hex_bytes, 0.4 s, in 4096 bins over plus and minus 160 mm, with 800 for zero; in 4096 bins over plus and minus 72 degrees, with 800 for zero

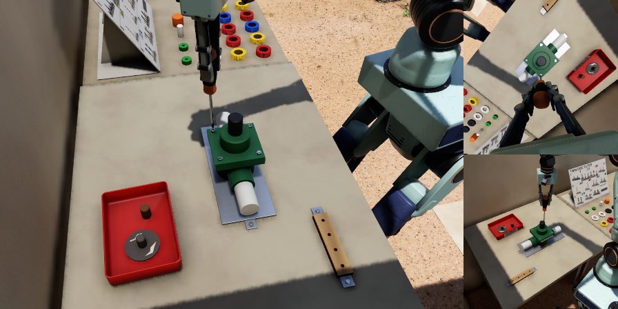R -39 447 641, 1 100 0, -30 1 -95, 28. Base. Camera 717, 0 74 67, 100 -1 0

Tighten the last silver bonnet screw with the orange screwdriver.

80480185F7FC7F480CFFF800800800
